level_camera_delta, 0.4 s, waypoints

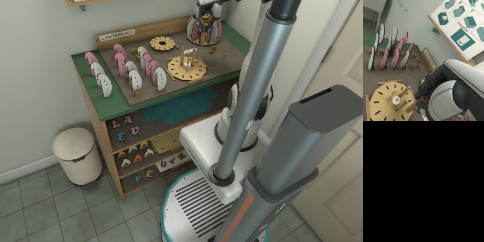R 148 596 1098, -5 100 2, -95 -5 29, 3, tips 22 54 176, 34 77 178, 9 80 178, -14 61 80, -31 60 72. Base. Camera 1699, 5 75 65, 100 -7 0

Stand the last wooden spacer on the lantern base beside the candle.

R441495453499490501497t500512496i498494498m500494497r500500500l501500500 B500500500
